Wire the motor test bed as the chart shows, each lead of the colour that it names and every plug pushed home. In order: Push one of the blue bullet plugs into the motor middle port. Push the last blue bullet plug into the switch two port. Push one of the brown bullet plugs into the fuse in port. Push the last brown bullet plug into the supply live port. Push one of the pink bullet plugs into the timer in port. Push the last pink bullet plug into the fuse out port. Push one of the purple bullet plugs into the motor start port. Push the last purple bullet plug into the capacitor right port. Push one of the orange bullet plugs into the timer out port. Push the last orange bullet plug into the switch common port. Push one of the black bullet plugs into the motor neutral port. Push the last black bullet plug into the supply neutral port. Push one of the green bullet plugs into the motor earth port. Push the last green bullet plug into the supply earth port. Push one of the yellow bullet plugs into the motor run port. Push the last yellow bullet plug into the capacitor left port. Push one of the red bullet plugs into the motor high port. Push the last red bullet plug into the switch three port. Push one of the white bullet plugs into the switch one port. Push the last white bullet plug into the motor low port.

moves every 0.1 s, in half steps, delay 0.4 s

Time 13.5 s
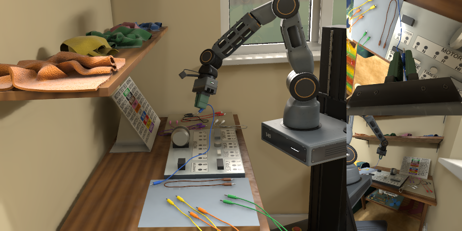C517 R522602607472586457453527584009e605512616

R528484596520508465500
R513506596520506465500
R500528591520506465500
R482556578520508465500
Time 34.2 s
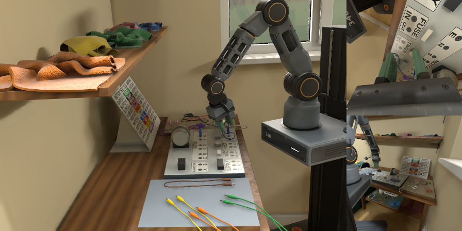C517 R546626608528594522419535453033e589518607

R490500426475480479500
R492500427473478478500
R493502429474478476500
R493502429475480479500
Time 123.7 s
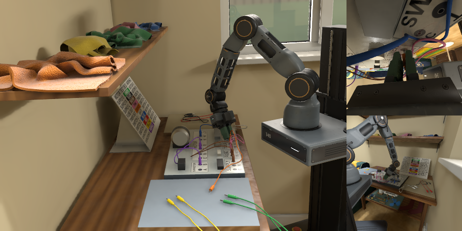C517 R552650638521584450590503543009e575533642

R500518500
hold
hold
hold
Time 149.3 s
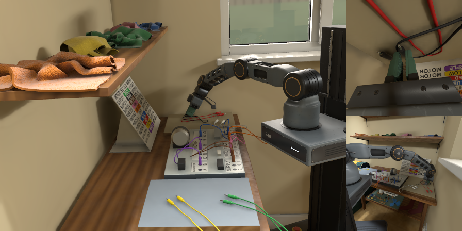C517 R514654748450587503495500400009e580582679

R555504451500464500500
R560502456500466500500
R564500465500466500500
R564500474498466499500
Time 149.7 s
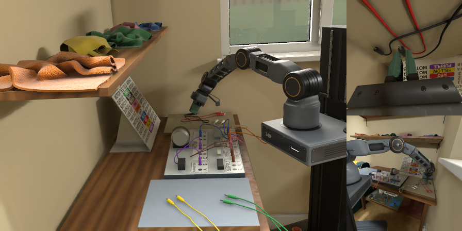C517 R520650742450586495511501401009e583570679

R559504485498468499500
R551510492499472497500
R530518497499482497500
R509524500499492497512
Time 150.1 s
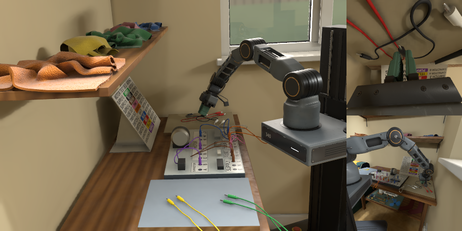C517 R532651732452586484535502406009e588561678

R498518499
hold
hold
hold
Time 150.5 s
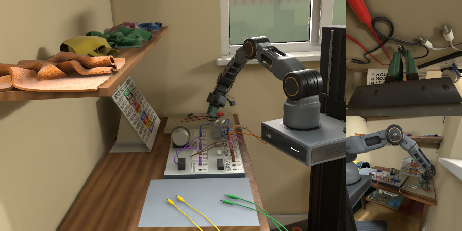C517 R542653730457587474553501415009e592561680

hold
R502500501501500498503
R502500501508500488500
R504500502516500477500
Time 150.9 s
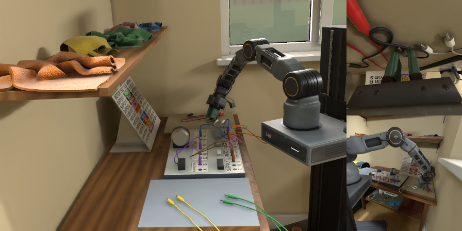C517 R542655730458587474553500415021e591563680

R504498502520500469500
R504500504520500468500
R506502505520500469500
R510504507520500469500
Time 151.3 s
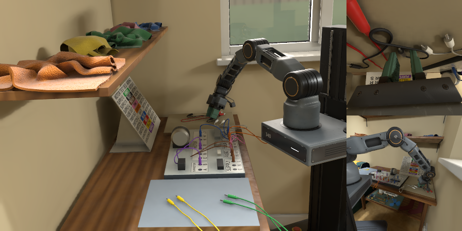C517 R542655730461589475553500415024e591562680

R513504509520500469500
R512502508520500469500
R507498504520500468500
R502494501520500468503
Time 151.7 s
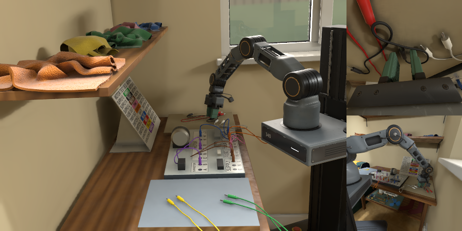C517 R543655731481598488553500415024e586558676

R498492499520500469500
R498492499520500469500
R499492497520500468500
R499492497520500468500
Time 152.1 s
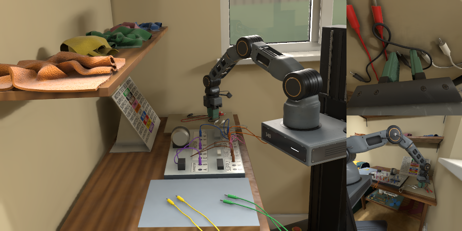C517 R546656732503600502553500415024e582558673

R498490499520500469500
R498492499520500469500
R498494499520500469500
R496492498520500469503
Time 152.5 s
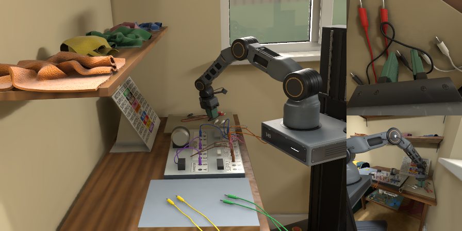C517 R545654732526595516553500415027e576559669

R496492498520500469503
R496492498520500468500
R496494498520500468500
R496494496520500469500
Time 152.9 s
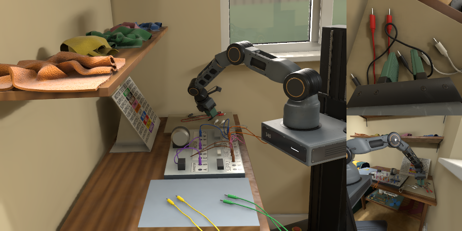C517 R545652732546584529553501415027e570564667

R497496496516500477500
R498498499511500483500
R500500500
R500500500502500496500
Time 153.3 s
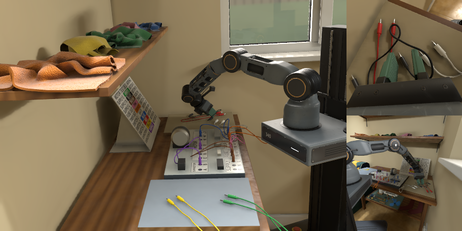C517 R544651732563567539553501415030e565571664

hold
hold
hold
R497504501500486500487
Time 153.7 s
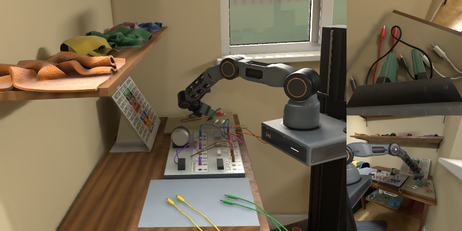C517 R544650731571555544552501415030e562578663

R496508503498474499500
R495508502498468499500
R495508502498470499500
R496512500500480500500
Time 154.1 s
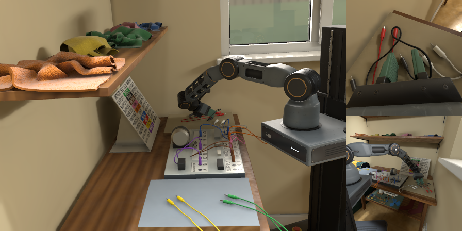C517 R544650731571554545553501415030e562578663

R498516499
R500516500
R500512500
R500508500
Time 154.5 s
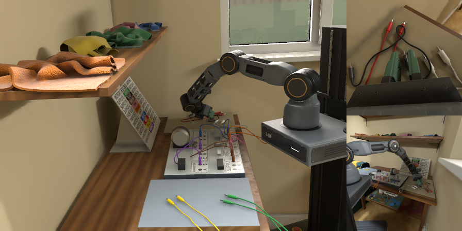C517 R543652732560554559570499429017e563572661

hold
hold
R502504501500500500483
hold
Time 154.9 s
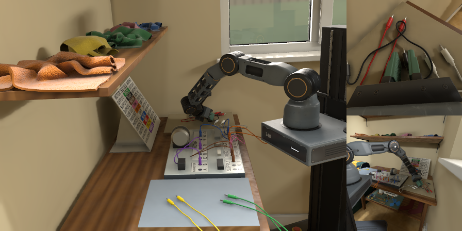C517 R542655732559554560571500430017e562573661

hold
hold
hold
hold
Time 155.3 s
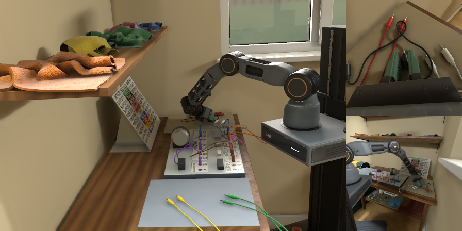C517 R542655732559554560571500430017e562573661

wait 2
R501470498496502503500
R499438493496502507500
R492418467496502518500
R487426436494504530500
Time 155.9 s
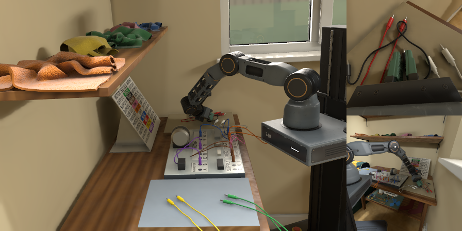C517 R542655732559554560571500430009e562573661

R482434415493506537500
R483444409490506538500
R481452408490506538500
R482456406490506538500
